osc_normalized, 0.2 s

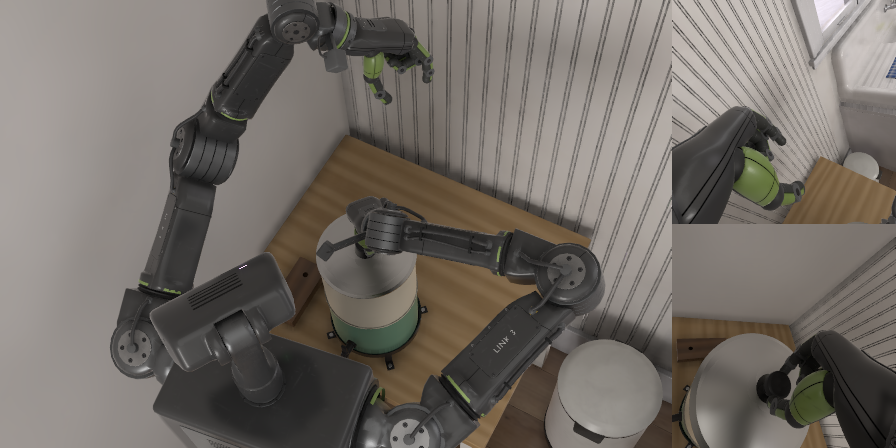R 398 -1 375, 0 0 -100, 76 65 0, 16, tips 15 26 124, 15 69 125, 7 44 67, -10 40 59, -21 40 54. L 480 -66 748, -5 -27 -96, -68 71 -17, 33, tips 15 -14 124, 15 -80 126, 6 -43 74, -10 -40 66, -21 -39 60. Base. Camera -293 -366 1771, 44 26 -86, 36 -93 -10

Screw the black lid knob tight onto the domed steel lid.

[0.003, 0.002, 0.000, 0.001, 0.001, -0.575, 0.98, 0.000, 0.000, 0.000, 0.000, 0.000, 0.000, 0.000, 0.000, -0.010, 0.000, 0.004, -0.006, -0.002, 0.002, -0.009, 0.000, 0.000, 0.000, 0.000, 0.000, 0.000, 0.32, 0.000, 0.000, 0.000, 0.000, 0.000, 0.000, 0.000, 0.000, 0.000, 0.000, 0.000, 0.000, 0.000, 0.000, 0.000, 0.000, 0.000, 0.000]
